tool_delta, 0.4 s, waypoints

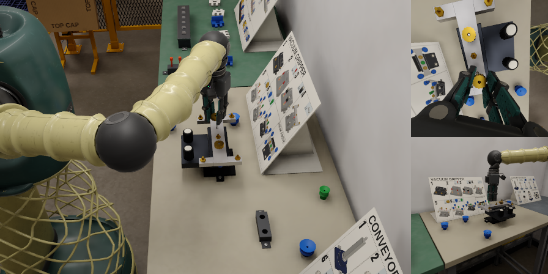R 3 854 1107, 0 100 0, -91 0 42, 25. Camera 1017, -2 65 76, 100 3 0

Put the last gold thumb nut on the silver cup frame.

R499495510500500497475
